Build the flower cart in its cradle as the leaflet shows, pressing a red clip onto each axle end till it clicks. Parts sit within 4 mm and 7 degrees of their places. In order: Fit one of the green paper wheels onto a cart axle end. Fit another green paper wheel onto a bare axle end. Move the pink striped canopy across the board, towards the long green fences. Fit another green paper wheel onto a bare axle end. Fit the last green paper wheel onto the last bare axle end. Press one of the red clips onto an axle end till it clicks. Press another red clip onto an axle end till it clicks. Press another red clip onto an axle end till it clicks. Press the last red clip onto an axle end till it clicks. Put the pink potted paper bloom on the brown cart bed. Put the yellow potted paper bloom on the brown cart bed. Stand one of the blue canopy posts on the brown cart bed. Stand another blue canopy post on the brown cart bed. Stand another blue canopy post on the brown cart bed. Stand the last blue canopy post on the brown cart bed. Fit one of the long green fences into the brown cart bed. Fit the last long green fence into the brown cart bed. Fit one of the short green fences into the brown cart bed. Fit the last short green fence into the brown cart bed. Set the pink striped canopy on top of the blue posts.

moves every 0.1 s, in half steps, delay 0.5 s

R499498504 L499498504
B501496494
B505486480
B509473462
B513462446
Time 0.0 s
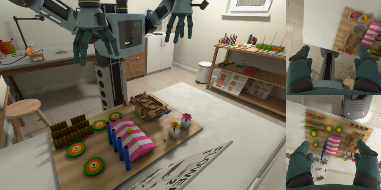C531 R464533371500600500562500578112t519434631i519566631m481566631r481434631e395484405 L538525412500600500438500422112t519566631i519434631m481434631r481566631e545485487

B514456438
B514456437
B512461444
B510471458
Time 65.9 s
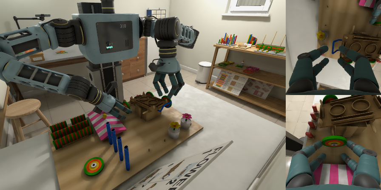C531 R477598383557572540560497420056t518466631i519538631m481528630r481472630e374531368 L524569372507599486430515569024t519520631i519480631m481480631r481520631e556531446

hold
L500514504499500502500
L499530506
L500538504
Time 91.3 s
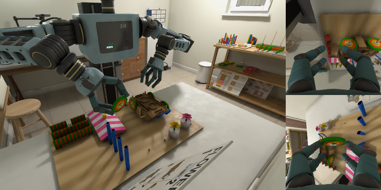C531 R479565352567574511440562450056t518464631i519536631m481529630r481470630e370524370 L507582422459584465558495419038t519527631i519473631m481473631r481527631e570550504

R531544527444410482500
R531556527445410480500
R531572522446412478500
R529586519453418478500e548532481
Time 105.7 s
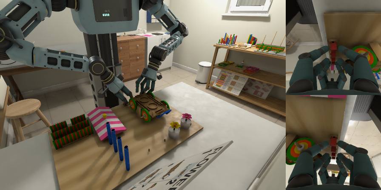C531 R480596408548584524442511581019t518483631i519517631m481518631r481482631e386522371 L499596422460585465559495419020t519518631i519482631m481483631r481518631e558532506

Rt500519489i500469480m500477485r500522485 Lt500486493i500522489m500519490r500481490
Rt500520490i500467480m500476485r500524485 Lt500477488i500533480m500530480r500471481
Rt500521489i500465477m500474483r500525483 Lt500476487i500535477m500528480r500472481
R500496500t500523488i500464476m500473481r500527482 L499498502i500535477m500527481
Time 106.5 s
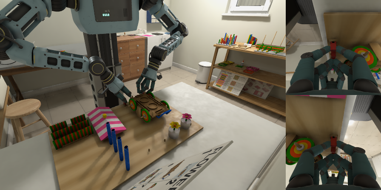C531 R480597408548584524442510581008t518488630i519513631m481505628r481495627e386522371 L499596422460585465559495419009t519512630i519487630m481495628r481506628e558532506

R495442485502500501500 L523446492
R501448462 L553456472500502500500
R515450433505502503500 L585466445
R531450414505502503500 L607466418502502501500
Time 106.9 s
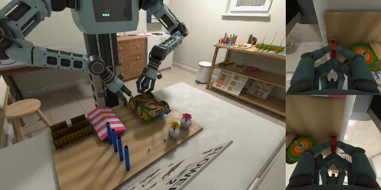C531 R480595408548584524442510581008t518488630i519513631m481505628r481495628e386521371 L499595422460585465559495419008t519511630i519487630m481495628r481505627e559532506

R543456416505502503500 L610464392502502501500
R550468432505502503500 L601460376502502501500
R541492461 L579462365
R526514483 L559468368502502501500
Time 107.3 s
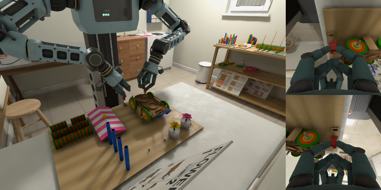C531 R479588408548584524442510581008t518488630i519513631m481505628r481495628e384517369 L500588422460585465559495419008t519511630i519487630m481495628r481505627e561528505

R511520497 L533490397
L514512432
L501522466
L498520487
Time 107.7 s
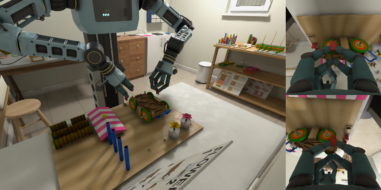C531 R484581396547585526442507581008t518488630i519513631m481505628r481495628e387512366 L516583409459585467558496419008t519511630i519487630m481495628r481505627e564526497

R501500503 L498512496
hold
hold
Rt500522489
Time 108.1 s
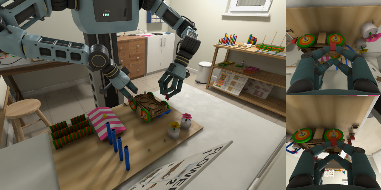C531 R488582392546585527443505582008t518488630i519513631m481505628r481495628e390514365 L525580389458585469557498418008t519511630i519487630m481495628r481505627e562527482

hold
L501500503
hold
hold
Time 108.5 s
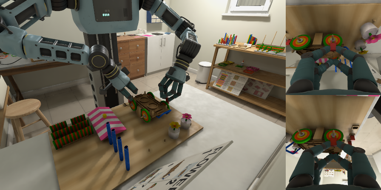C531 R488583392546585526443506582008t518488630i519513631m481505628r481495628e390514365 L525582387458585468557497418008t519511630i519487630m481495628r481505627e561528480

R500504500507498499500 L499504502503500502500
R499508497514498499500 L497508501507500504500t500478488i500536476
R501512498514498499500 L497512501507500504500
R500514500 L498514499
R499516502 L497516501
R499516502 L499518502
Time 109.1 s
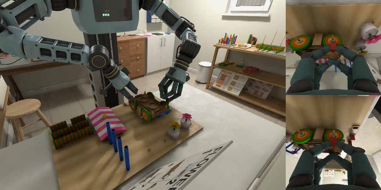C531 R488583392546585526443506582008t518488630i519513631m481505628r481495628e390514365 L525583387458585468557497418008t519511630i519487630m481495628r481505627e561528480

R499518502 L499518502
R499518502 L499518502
R499516502 L499516502
R499514502 L499514502498498499500
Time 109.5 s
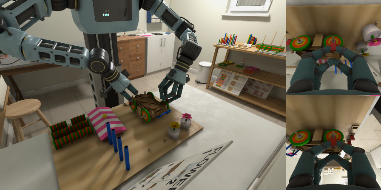C531 R488584391546583532442501581008t518488630i519513631m481505628r481495628e391515365 L525584387457585471557501418008t519511630i519487630m481495628r481505627e560528478

R499516502 L501516503
R500516500 L499518502
R500516500 L499518502500500500500
hold
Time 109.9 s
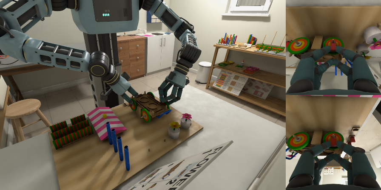C531 R488587392546582533442500581008t518488630i519513631m481505628r481495628e391516366 L525587387457585471557501418008t519511630i519487630m481495628r481505627e559529478

Lt500478488i500535477
Rt501523487i500464476
hold
hold
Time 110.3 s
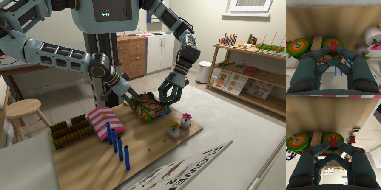C531 R488588392547582532442501581008t518488630i519512631m481505628r481495628e392516366 L525588387457585470558500418008t519511629i519487630m481495628r481505627e559529478

R499508502t501512495i500480491m500485492r500515492 L499510502t500488495i500519491m500515492r500486492
R499504502t500500501i500499500m500501500r500501500 L499504502t501500500i500501500m500501500r500500499
R499500502t500498500i500502500m500502500r500498500 L501498503t500502500i500498500m500498500r500502500
R499494502t500496500i500504500m500504500r500496500e500492496 L501492503t500504500i500496500m500496500r500504500
R496482500t500494500i500506500m500508501r500491501 L504474505t500506501i500495500m500491501r500508501
R493466501t501492501i500507500m500510502r500490502 L505452512t500507501i500494500m500489502r500509502
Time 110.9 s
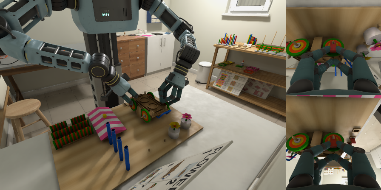C531 R488588392547582532442501581008t518489629i519513631m481505628r481495628e392517366 L525588387458585470558500418008t518511629i519487630m481495628r481505627e559529478

R489448507498500499500t501496501i500504500m500510502r500490502 L498428531497500498500t500505501i500497500m500490502r500509502
R488436521495498497500m500507502r500493502 L483416555491500495500m500493502r500507502
R489436547488498493500m500505501 L460430590486500492500m500495501
R490448575481498489500r500497501 L440458622483500490500m500497501
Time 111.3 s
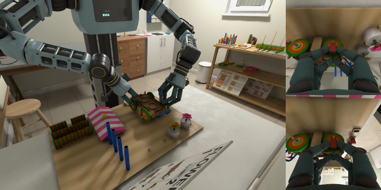C531 R488588392546583533442500581014t518486630i519515631m481508628r481492628e392517366 L525588387457586470557500418014t518514629i519484631m481493628r481508628e559529478

R488482601474500485500 L425496644479500488500r500502501
R489512616470500483500t500499500 L419524650477500487500
R493534604472502484500 L426538630479500488500
R496544583477502487500 L437544607483502490500
